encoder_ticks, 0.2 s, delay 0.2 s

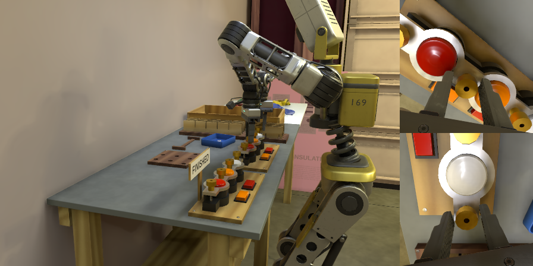R joints 114 60 -118 139 -88 76 -27, 293 -204 91, 0 0 -100, 98 21 0, 34. L joints 121 5 -119 117 -70 56 122, 298 -13 88, 0 0 -100, 41 -91 0, 35. Torso joints 406. Base. Camera 65 1339 417, 30 -93 -22, -95 -31 0
3340,2729,701,3625,1048,2914,1746,34,3422,2101,696,3375,1254,2680,3432,35,406,0,0,2048

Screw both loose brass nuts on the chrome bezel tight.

3319,2734,721,3626,1041,2923,1304,19,3481,2064,645,3375,1318,2612,3843,19,408,0,0,2048
